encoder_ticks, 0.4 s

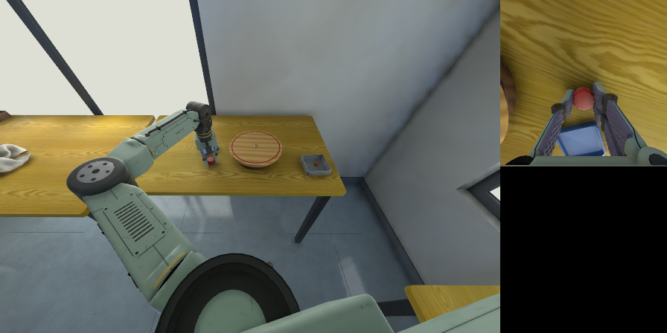R joints -44 94 95 83 -95 -86 -45, 812 24 23, 0 0 -100, -10 99 0, 31. Torso joints 592. Base. Camera 233 -19 580, 65 -17 -74, -24 -97 0
1550,3116,3125,2991,972,1071,1540,31,592,0,0,2048

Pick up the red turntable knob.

1550,3153,3111,2989,937,1052,1457,0,592,0,0,2048
